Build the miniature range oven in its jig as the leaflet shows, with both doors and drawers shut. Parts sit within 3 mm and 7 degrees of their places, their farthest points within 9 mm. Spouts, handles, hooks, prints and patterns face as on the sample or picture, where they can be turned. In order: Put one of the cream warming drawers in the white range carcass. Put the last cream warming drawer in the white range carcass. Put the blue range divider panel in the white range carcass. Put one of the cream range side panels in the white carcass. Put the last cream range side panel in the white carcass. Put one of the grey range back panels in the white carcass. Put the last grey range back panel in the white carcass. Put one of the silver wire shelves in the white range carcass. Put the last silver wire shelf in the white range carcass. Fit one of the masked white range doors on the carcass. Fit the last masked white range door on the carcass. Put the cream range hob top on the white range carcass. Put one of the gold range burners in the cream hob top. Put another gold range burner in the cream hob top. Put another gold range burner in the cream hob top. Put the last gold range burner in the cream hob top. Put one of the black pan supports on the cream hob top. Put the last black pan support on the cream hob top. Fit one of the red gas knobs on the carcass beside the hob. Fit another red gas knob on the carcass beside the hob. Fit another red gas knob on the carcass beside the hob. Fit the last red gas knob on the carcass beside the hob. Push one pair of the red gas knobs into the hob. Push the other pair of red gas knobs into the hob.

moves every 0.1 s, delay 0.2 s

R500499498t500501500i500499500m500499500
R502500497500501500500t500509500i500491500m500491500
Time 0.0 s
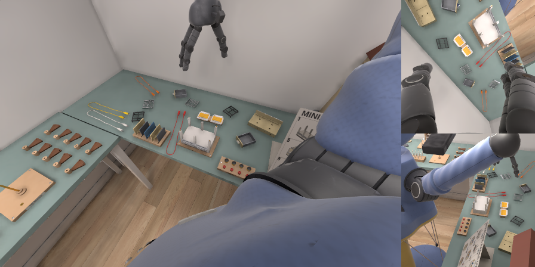C553 R501565389500600500412500452152t500408677i515590678m485590678e601457347

R507503495500504500500t500512500i500488500m500488500
R515509490500508500500t500511499i500489499m500489499
R525515486500512500500t500508499i500490499m500490499
R532519483500516500500t500506500i500489500m500489500e531513490
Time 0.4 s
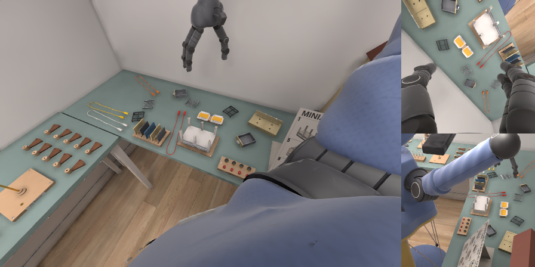C553 R504567387500600500410500457135t500420677i515578678m485578678e605459347

R535521481500518500500t500506500i500488500m500488500e533511485
R535521480500518500500t500506500i500488500m500488500
R535522479500518499500t500507500i500488500m500488500e534517487
R535521481500518499500t500508500i500488500m500488500e530512483
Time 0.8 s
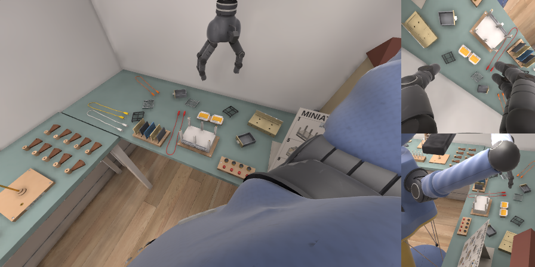C553 R519577379499600500402499482113t500428677i515564678m485564678e620466341

R532519482500517499500t500509500i500488500m500488500e531518486
R525515485500513499500t500509500i500495500m500495500e526519491
R516510490500508500500t500509500i500496500m500496500e516510492
R508504494500504500500t500510500e507502493
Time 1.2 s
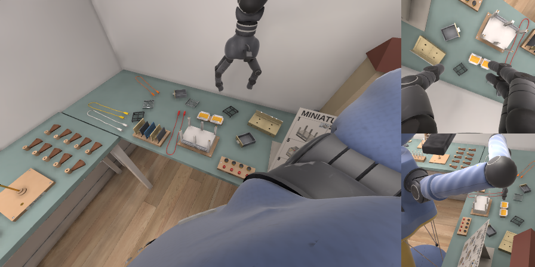C553 R532586372499600500400499507090t500438677i515551678m485551678e632473335

R502501497500502499500t500498500i500499500m500499500e502501498
Rt500506500i500492500m500492500
R499498499t500504500i500499500m500499500
Rt500504500
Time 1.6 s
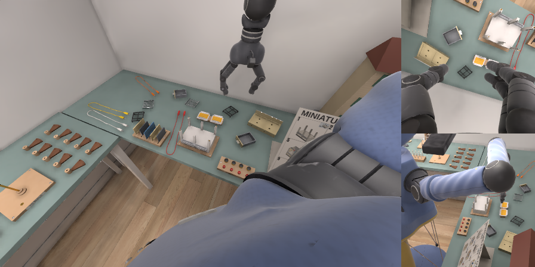C553 R535587371500600500401500511082t500444677i515548678m485548678e633472333

Rt500504500i500499500m500499500
R500498498t500502500i500501500m500501500
R500497497i500501500m500501500
hold
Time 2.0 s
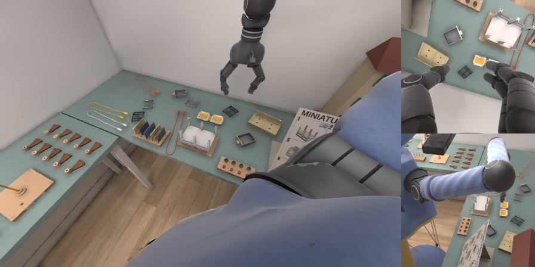C553 R535587371500600500401500511075t500450677i515547678m485547678e633472333

R499498498
hold
hold
hold
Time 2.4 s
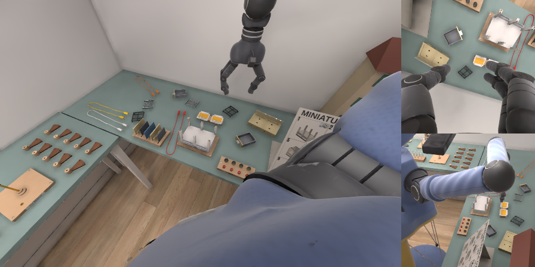C553 R535587371500600500401500511076t500450677i515548678m485548678e633472333

hold
Re503502502
Re503500504
Re503499505
Re502498506
R500500498e502496507
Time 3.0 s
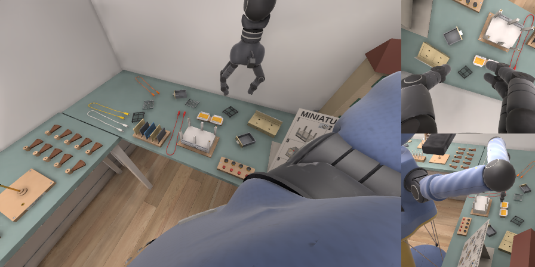C553 R535589371500600500401500511076t500450677i515548678m485548678e633473334

Re502495508
R499499499e502495508
Re502494508
Re502493509
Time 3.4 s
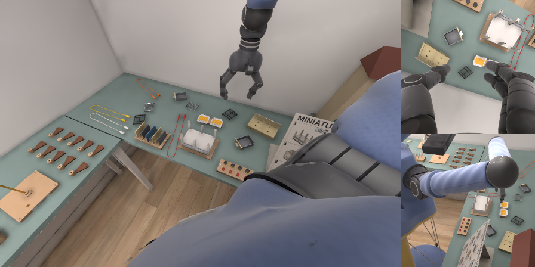C553 R535595371500600500401500511076t500450677i515548678m485548678e633475337

Re502493510
Re502493510
R500499498e502492509
Re501492509
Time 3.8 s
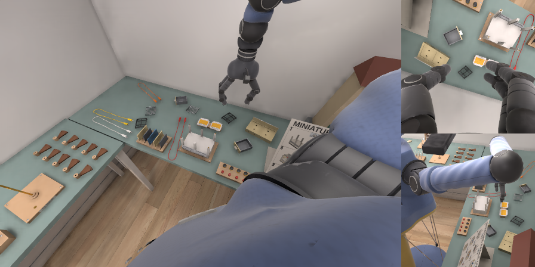C553 R535603371500600500401500511076t500450677i515548678m485548678e632478341

Re501493509
Re501493509
Re501493509
Re501492509
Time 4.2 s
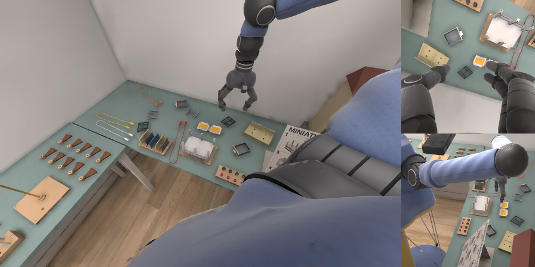C553 R535612371500600500401500511076t500450677i515548678m485548678e630481346

Re500492509
Re500493509
R499498498e501495507
Re502498505
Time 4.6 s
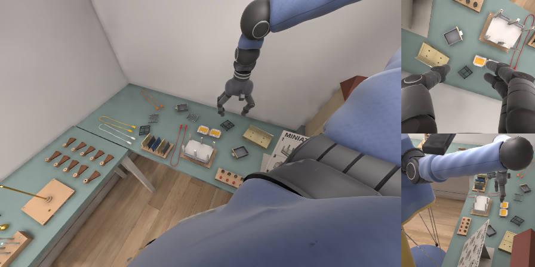C553 R535620371500600500401500511076t500450677i515548678m485548678e629485349

R500498498e503500503
Re504500501
hold
hold
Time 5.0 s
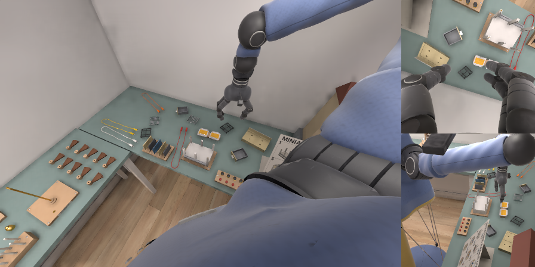C553 R535626370500600500401500511076t500450677i515548678m485548678e628488352

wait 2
R500498499
hold
R501498499
R502498499500501500500
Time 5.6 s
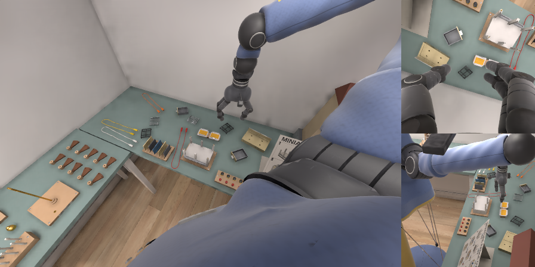C553 R535627371500600500401500511076t500450677i515548678m485548678e628488352

R502497499
R502497499501502500500
R503498499e505501497
R504498500500502500500
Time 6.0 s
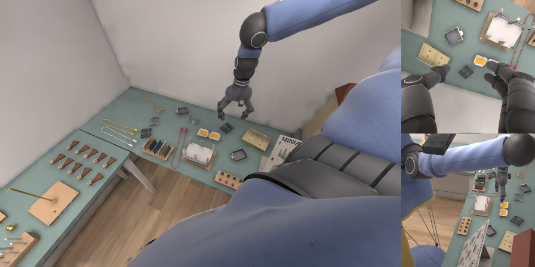C553 R536626371500600500401500513076t500450677i515548678m485548678e629489351

R504497500500502500500
R505498499501502500500
R506497500501502500500e507502494
R506497500501503500500
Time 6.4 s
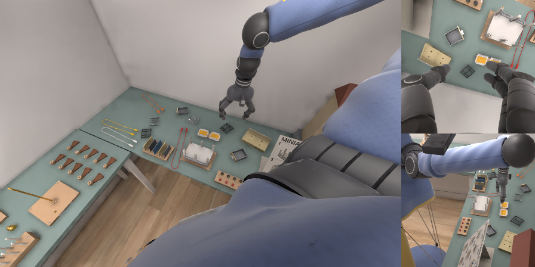C553 R538626371499600501401499516076t500450677i515548678m485548678e632489349

R506497500501503499500
R507498500500503499500
R507497500500503500500e510504492
R507498500501504501500e511504490
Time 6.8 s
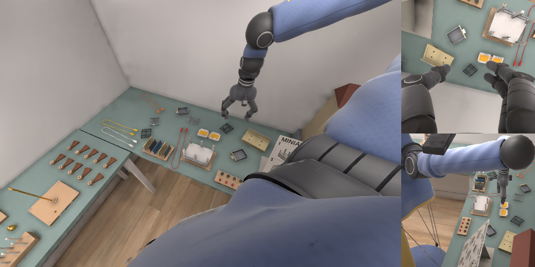C553 R541626372500600501402500520076t500450677i515548678m485548678e634489347

R508498499501504500500
R508498499501504500500
R508497500501504500500e511506492
R508498499500504500500e510504492
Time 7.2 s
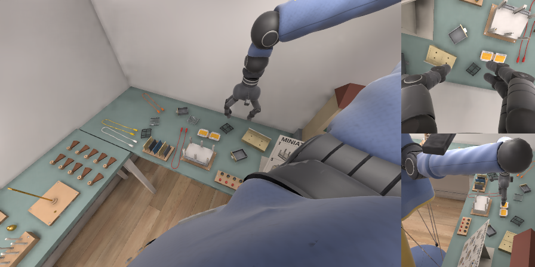C553 R545626372499600502403499526076t500450677i515548678m485548678e638490343

R508498499500504500500e511506491
R509499499500504500500e512508491
R509499499501505500500e513508491
R509499498501505500500e514507490
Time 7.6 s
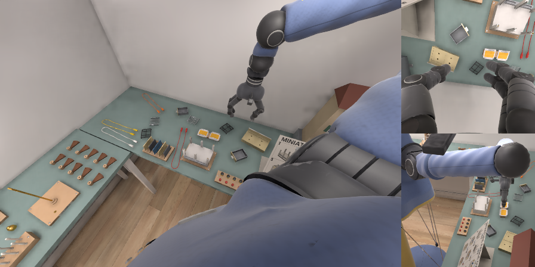C553 R549625373499600502405498532076t500450677i515548678m485548678e642491339

R509499498500505500500e513510491
R508499498500505501500e513510490
R508500497500505501500
R508500497500505500500
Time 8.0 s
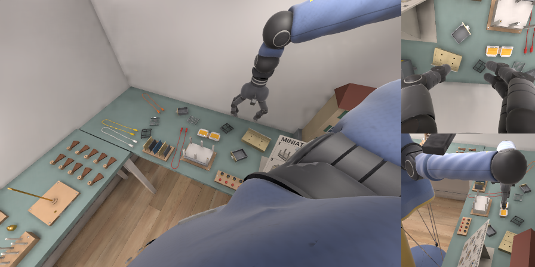C553 R553626373498600503408497539076t500450677i515548678m485548678e646494335

R508501497500505500500
R507501497500505501500
R507501497500505501500
R507502497500505501500e513514490
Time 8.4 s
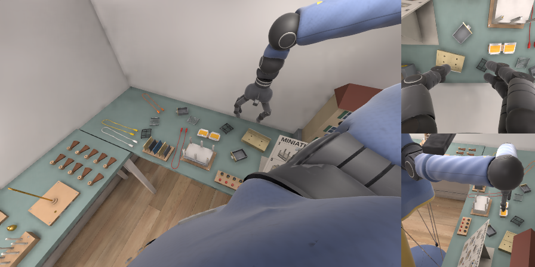C553 R557627372497600503411496546076t500450677i515548678m485548678e651498332

R507502496500505501500e514516489
R506502496500505501500e513515490
R505503496500505501500e511513491
R504504496500505501500e510514492
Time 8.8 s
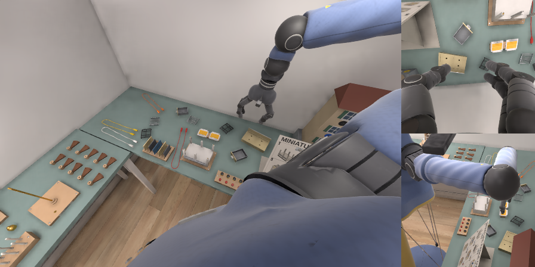C553 R559628371495600503415494552076t500450677i515548678m485548678e655501328

R503504495499506501500e511515492
R503504495499505501500e511513492
R503504496499505501500e511513492
R501504495499505502500e508515493
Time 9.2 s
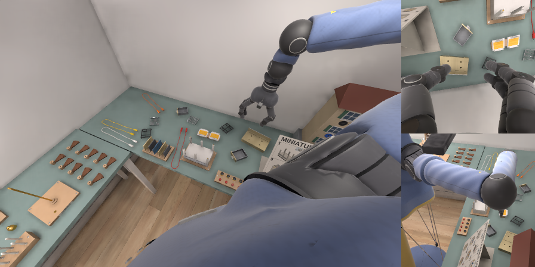C553 R562630370493600502420493559076t500450677i515548678m485548678e660509324

R500505495499504502500e509515493
R500505495499504501500e509514494
R499505495499505501500e507514495
R498506494499504501500e506514496
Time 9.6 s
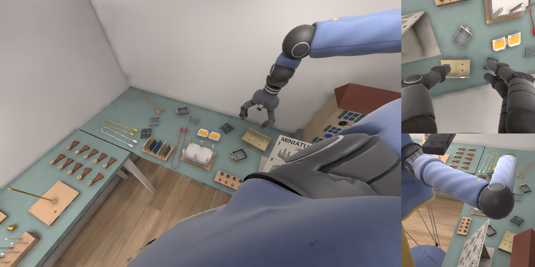C553 R562633368490599501424492565076t500450677i515548678m485548678e663516322

R497505495499504502500e506514495
R496505495499504502500e505514496
R496506495499504501500e504512498
R496506495498503501500e505513498
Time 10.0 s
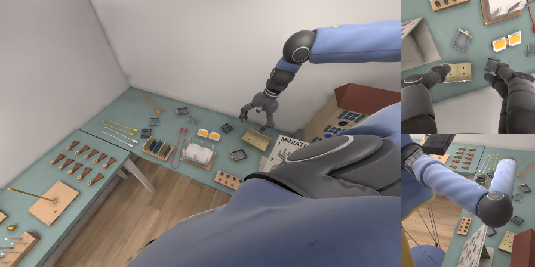C553 R561636366487599500429491570076t500450677i515548678m485548678e666523321

R495506495498503502500e503514498
R494505495499503502500e502513498
R493506494499503501500e501513501
R492506495498503501500e502513502
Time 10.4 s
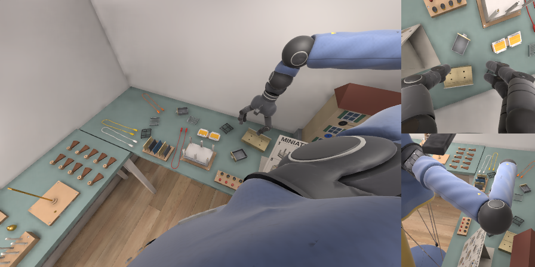C553 R560639365485599498433491573076t500450677i515548678m485548678e667530321

R492505496498503501500e501512502
R491505495499502501500e502512501
R491505495499502501500e500512502
R491504496499502501500e499511503
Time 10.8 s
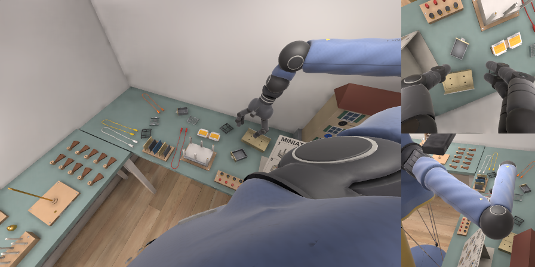C553 R556643363483598497436491576076t500450677i515548678m485548678e667537323

R491504496498501501500e500511503
R490503496499501501500e500511503
R490504496499502501500
R489503496
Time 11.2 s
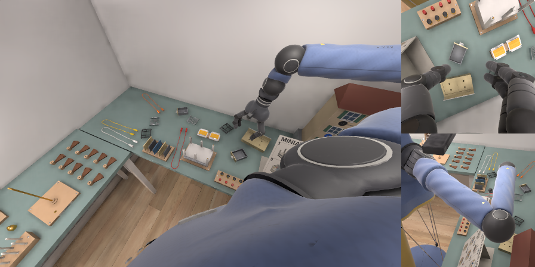C553 R553645362481598495438492578076t500450677i515548678m485548678e666544326

R490504496499501500500
R490503497498501500500e497509507
R490502497e497509507
R491501497e497507506
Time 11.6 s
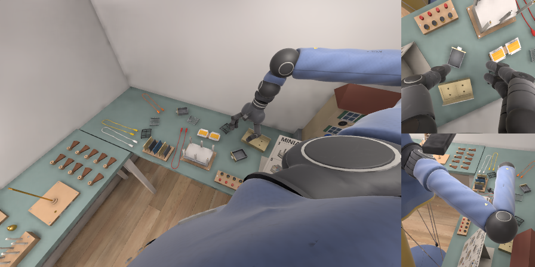C553 R548647361480598493440493579076t500450677i515548678m485548678e664548330

R490501498500501500500
R490501497499501500500
R491501498
R491501498
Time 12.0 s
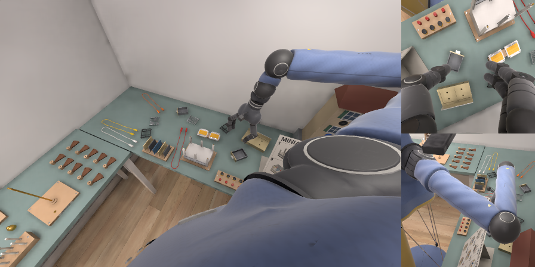C553 R544648360480598492441494580076t500450677i515548678m485548678e662551334

R491500498500500499500e495503508
R492499498
R492500499500500499500
R492500499
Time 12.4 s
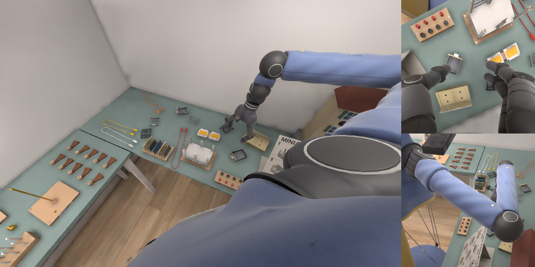C553 R541650360481598492440495580076t500450677i515548678m485548678e659555338

R493498499500501498500
R494498499e495500509
R493499499500500499500
R494498500500500499500
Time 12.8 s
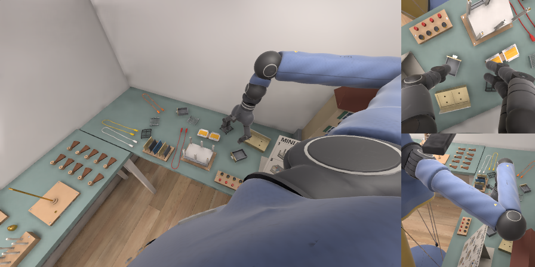C553 R538650360483598492441497581076t500450677i515548678m485548678e656557342

R495498500500500498500
R495498500501500498500
R495497501501500498500
R496497500501500498500e496492507
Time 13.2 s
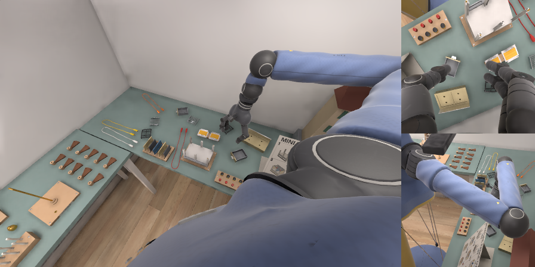C553 R536650361485599492441497581076t500450677i515548678m485548678e653558346

R497497500501500498500
R497496501501500498500
R497496501501500498500
R498497501501500498500
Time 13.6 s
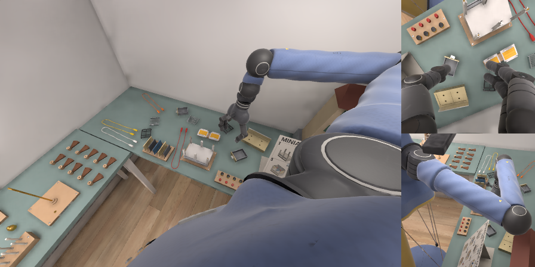C553 R535648362488599493441498581076t500450677i515548678m485548678e650556350

R498496501501500498500
R498496501501500498500
R499497501501500498500
R499497502501500498500
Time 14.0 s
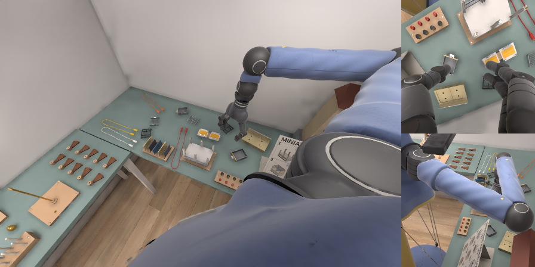C553 R534647363490599494441499581076t500450677i515548678m485548678e647557352

R499496502501500498500
R499496501501501498500
R500496501501501498500
R500496501501500498500
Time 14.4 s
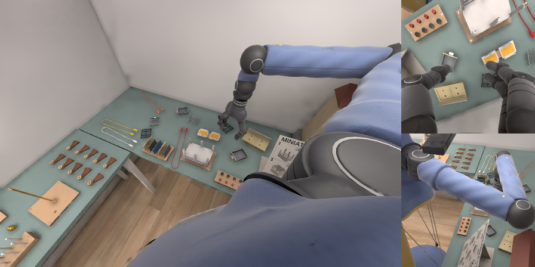C553 R534647364493600496441499581076t500450677i515548678m485548678e645554355

R500496501501500498500
R500496501501500498500
R500497501501500498500
R500497501
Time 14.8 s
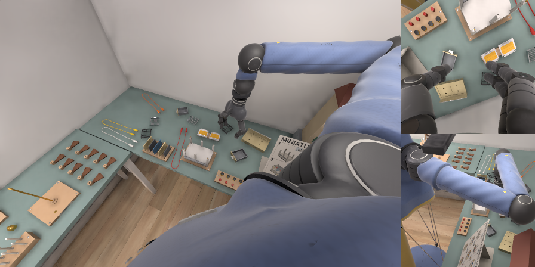C553 R535646365496600497442500581076t500450677i515548678m485548678e643550357

R500496500501501499500
R501496500502501499500
R501497500e498473500
R500497501501500499500e497474500
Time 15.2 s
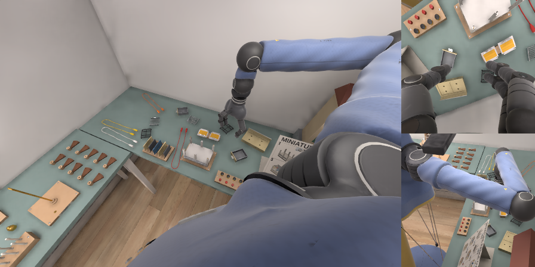C553 R535645366497600498442500582076t500450677i515548678m485548678e642548358

R500499501
R501498500500500498500
R501494500
R500498500
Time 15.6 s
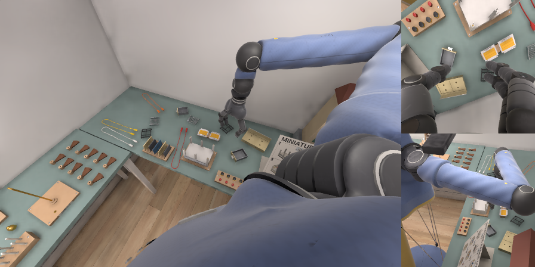C553 R536644367498600499442500582076t500450677i515548678m485548678e641541359

R500498500501500500500
hold
Re501498498
hold
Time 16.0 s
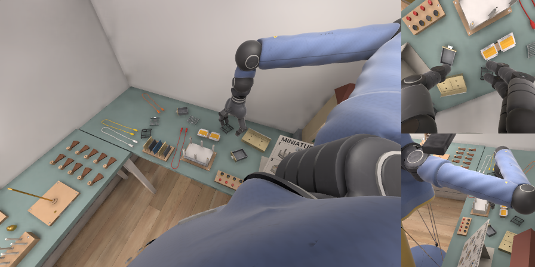C553 R536644368499600500442500582076t500450677i515548678m485548678e640540359

hold
hold
R500498499 B501505494
B504516479
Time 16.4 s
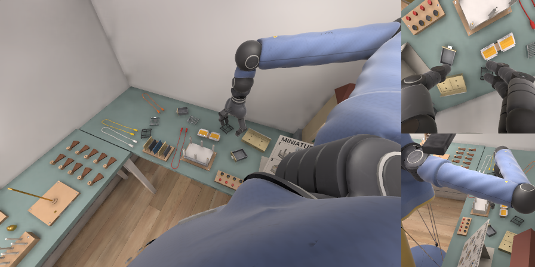C553 R536644368500600500442500582076t500450677i515548678m485548678e640539359

B508528464
B509533458
B508529463
B505518477
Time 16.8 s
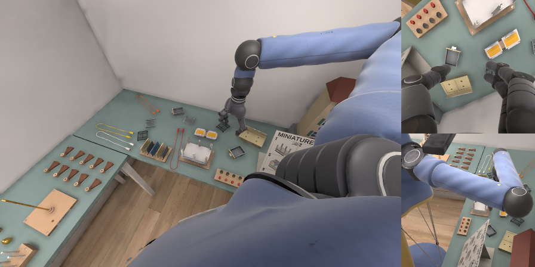C553 R535643367500600500442500582076t500450677i515548678m485548678e639539360

R503501501500501500500
hold
hold
hold
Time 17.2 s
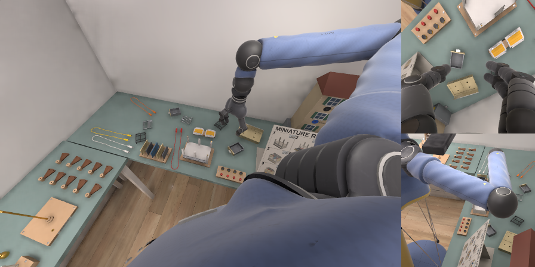C553 R537644368500600500443500582076t500450677i515548678m485548678e642540359

hold
hold
hold
hold
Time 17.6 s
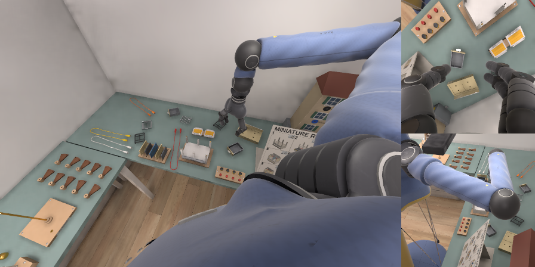C553 R536643367500600500443500582076t500450677i515548678m485548678e640539360

hold
hold
hold
hold
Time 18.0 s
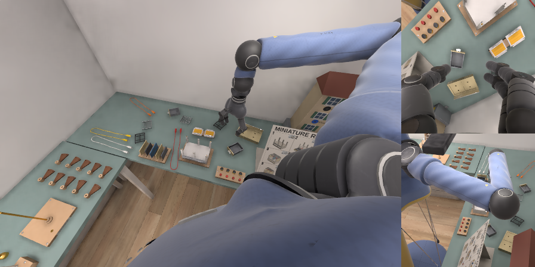C553 R536644368500600500443500582076t500450677i515548678m485548678e640539359

Re502498498
hold
R500500498e502494498
Re502493498
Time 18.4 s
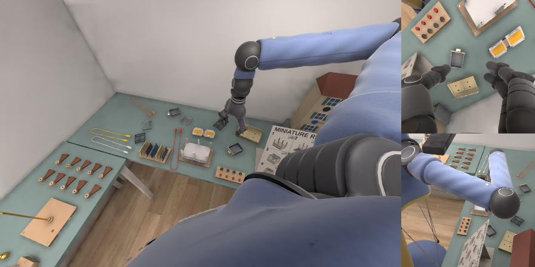C553 R536646368500600500443500582076t500450677i515548678m485548678e640540360

Re502491499
Re502491499
Re501489499
Re501489499
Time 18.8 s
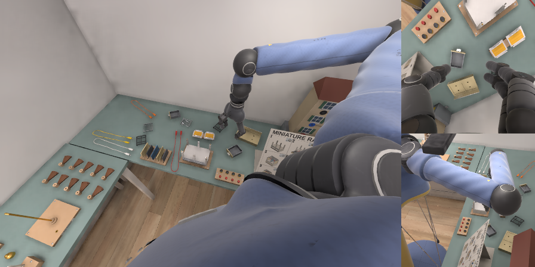C553 R536653367500600500443500582076t500450677i515548678m485548678e639542361

Re501488499
Re502487499
Re501488500
Re501486500
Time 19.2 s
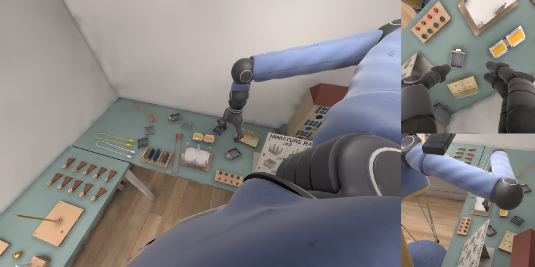C553 R536660367500600500443500582076t500450677i515548678m485548678e638544362

Re500486501
Re499486501
Re500486501
Re500486500
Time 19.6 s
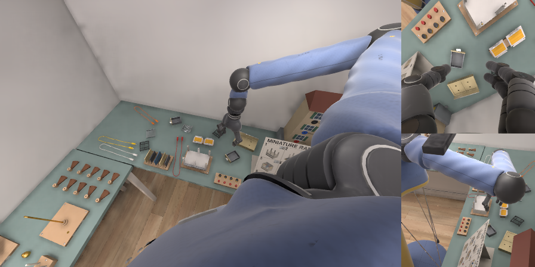C553 R536671367500600500443500582076t500450677i515548678m485548678e635547364

Re501489500
Re501490500
Re501490500
Re501492499
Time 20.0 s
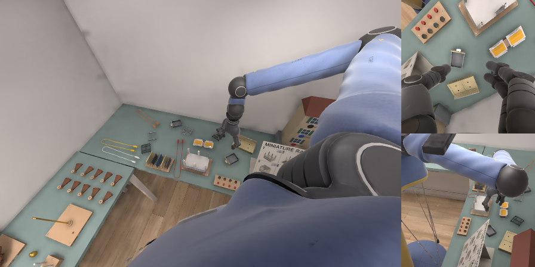C553 R536678367500600500443500582076t500450677i515548678m485548678e634550365

hold
R500497498e502494498
Re502494498
hold
